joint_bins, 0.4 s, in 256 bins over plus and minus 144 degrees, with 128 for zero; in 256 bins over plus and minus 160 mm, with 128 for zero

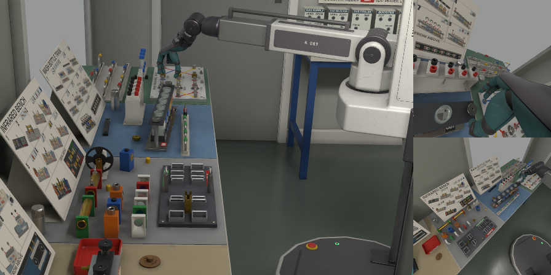R joints 5 91 153 -13 -57 24, 788 -79 152, 0 1 -100, 91 -41 0, 57, tips 15 11 122, 24 86 123, 6 80 123, -9 32 78, -18 32 70. Torso joints 640. Base. Camera 61 2127 849, 23 -90 -38, -96 -26 3

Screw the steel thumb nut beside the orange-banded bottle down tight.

128 128 128 128 128 128 113 128 134 128 128 124 128 128 127 128 128 128 128 128 128 128 128 128 128 128
